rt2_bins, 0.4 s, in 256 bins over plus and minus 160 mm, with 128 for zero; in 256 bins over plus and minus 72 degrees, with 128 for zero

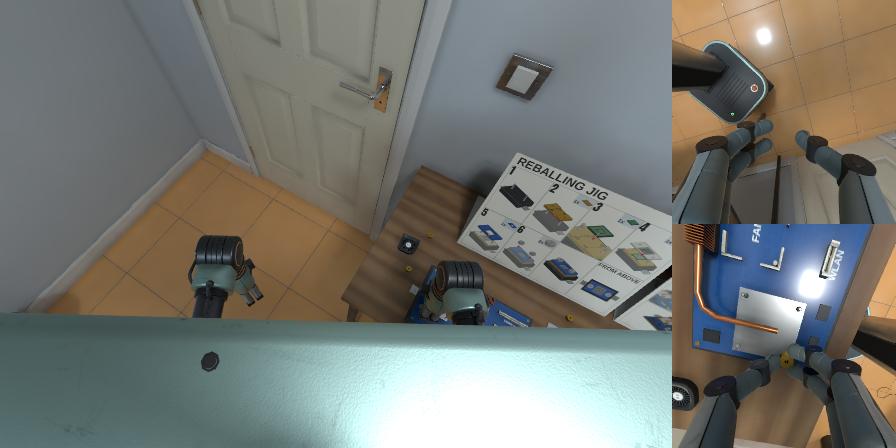R 286 -232 48, -1 -1 -100, -97 23 0, 5, tips 0 -12 145, 12 11 147, -12 10 147. L 306 231 82, -3 3 -100, 77 64 -1, 24, tips 0 21 145, 12 -20 147, -12 -20 146. Base. Camera 113 2 872, 44 1 -90, 3 -100 0

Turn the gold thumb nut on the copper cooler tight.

0 127 127 128 128 127 57 255 128 128 128 128 128 128 128 127 127 128 128 128 128 128 128 207 128 128 128 128 128 128 128 128 128 128 128 128
